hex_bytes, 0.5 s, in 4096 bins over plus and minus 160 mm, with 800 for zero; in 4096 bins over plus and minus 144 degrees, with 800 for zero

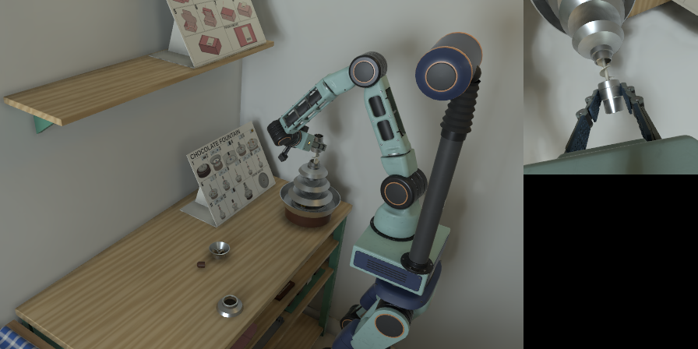R 251 792 1624, 54 47 70, -79 0 61, 44. Base. Camera 1897, 3 50 87, 100 -6 0

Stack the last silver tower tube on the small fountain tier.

97080B8B97FE7F9801C31800800800
